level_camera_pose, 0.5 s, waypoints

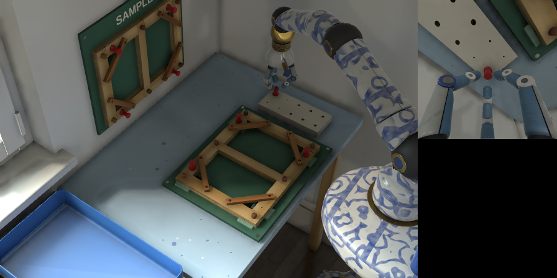R 223 1290 1480, 0 100 -1, -94 0 35, 29, tips 0 -22 146, 19 11 146, -19 11 146. Base. Camera 1352, 0 72 69, 100 0 0
R556822620500600499406500535029t500500500i500500500m500500500 B500500500

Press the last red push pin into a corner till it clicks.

R555827620500600500406500535029
